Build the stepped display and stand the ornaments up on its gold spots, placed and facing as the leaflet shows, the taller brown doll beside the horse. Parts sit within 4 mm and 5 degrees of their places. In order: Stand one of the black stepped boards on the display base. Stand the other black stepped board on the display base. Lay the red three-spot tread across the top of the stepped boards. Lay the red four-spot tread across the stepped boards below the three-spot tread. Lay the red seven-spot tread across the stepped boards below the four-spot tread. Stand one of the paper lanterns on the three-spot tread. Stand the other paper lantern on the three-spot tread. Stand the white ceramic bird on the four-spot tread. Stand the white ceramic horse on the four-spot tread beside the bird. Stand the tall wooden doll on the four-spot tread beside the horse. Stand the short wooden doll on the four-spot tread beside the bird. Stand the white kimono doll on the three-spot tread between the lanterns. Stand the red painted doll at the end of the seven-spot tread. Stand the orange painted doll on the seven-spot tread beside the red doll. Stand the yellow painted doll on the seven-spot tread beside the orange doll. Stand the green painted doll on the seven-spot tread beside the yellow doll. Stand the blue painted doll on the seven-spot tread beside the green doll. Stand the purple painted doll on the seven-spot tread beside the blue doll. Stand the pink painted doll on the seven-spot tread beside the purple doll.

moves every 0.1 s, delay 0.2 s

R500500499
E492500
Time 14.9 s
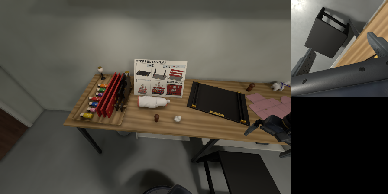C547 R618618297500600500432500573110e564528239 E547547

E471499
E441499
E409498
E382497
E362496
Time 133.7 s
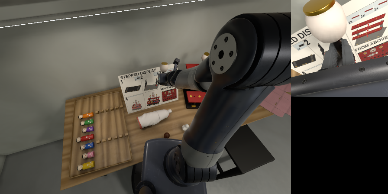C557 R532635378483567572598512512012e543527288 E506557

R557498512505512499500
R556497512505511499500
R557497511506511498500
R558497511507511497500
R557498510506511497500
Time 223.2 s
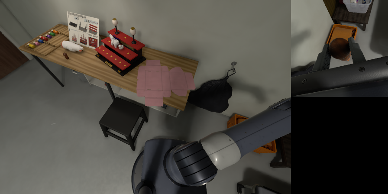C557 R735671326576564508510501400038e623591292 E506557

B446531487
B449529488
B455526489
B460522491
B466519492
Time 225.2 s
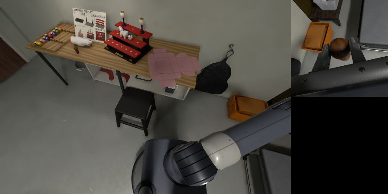C557 R735671326576564508510501400038e623591292 E506557

B498554489
B498557488
B499561488
B499564487
B498566486
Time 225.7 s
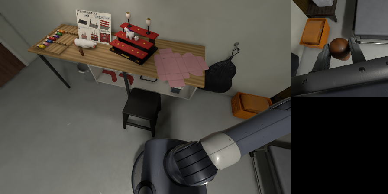C557 R735671326576564508510501400038e620591292 E506557

B498567486
B498570486
B498572485
B498572485
B498574485
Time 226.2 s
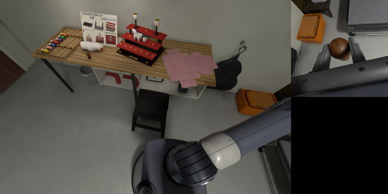C557 R735671326576564508510501400038e623591292 E506557

B498573486
B498574485
B498572485
B498572485
B498569486
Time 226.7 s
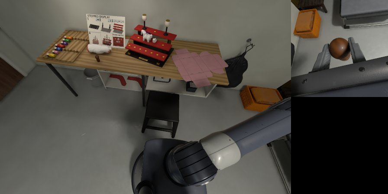C557 R736671326576564508510501400038e624591292 E506557

B498568486
B499565487
B499563487
B498561487
B498557488
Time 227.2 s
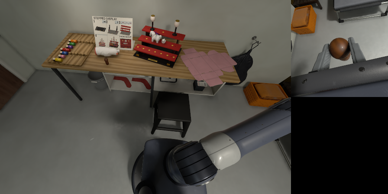C557 R735671326576564508510501400038e620591292 E506557

B498553490
B499548491
B499544491
B499540491
B499535492
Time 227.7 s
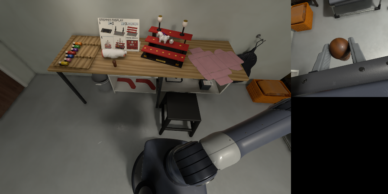C557 R736671326576564508510501400038e624591292 E506557

B499530494
B499525495
B499519496
B499514497
B500508499
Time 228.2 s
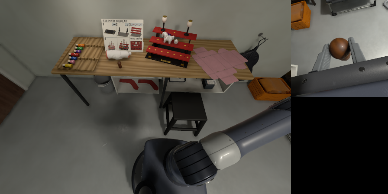C557 R736671326576564508510501400038e624591292 E506557

B500504499
B502503499
B505506498
B508511497
B511516496
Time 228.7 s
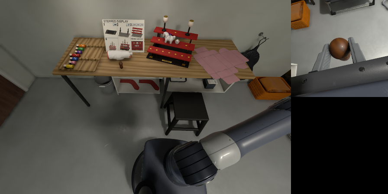C557 R735671326576564508510501400038e623591293 E506557

B514521495
B518525494
B520529492
B523533491
B526537490
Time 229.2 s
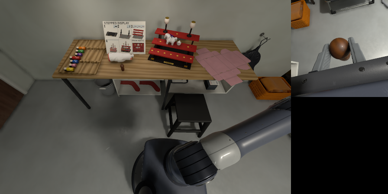C557 R735671326576564508510501400038e623591292 E506557

B528540490
B530543489
B533547488
B535548487
B537551486
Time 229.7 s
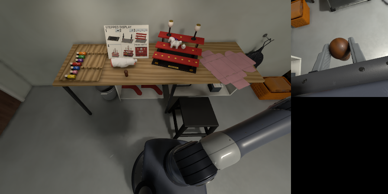C557 R735671326576564508510501400038e621591294 E506557

B538554486
B539556486
B541557485
B542559484
B542560484
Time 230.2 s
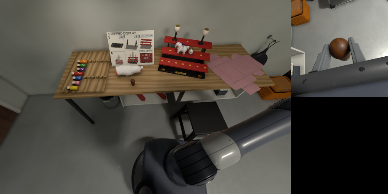C557 R735671326576564508510501400038e623591292 E506557

B543560484
B543559485
B543560484
B542560484
B542558485
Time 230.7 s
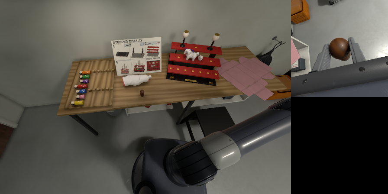C557 R735671326576564508510501400038e620591294 E506557

B541557485
B540556485
B538554486
B536551487
B534548487
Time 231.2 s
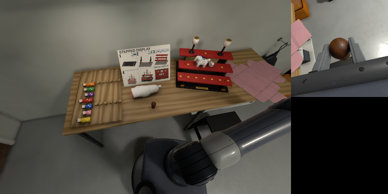C557 R735671326576564508510501400038e621591294 E506557

B533545487
B530543489
B528540490
B525536490
B523532491
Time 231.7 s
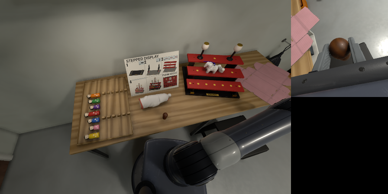C557 R735671326576564508510501400038e622591293 E506557

B520529493
B517525494
B514520495
B511515496
B508510497
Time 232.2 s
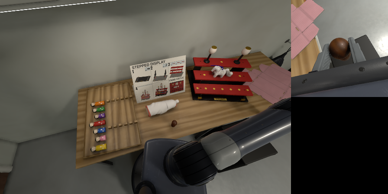C557 R736671326576564508510501400038e624591292 E506557

B504506498
hold
hold
hold
hold
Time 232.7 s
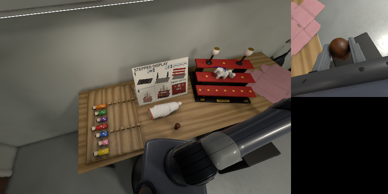C557 R735671326576564508510501400038e623591292 E506557

R494495500
R488491500500499500500
R480486500500498500500
R472482500500498500500
R463477502500497500500
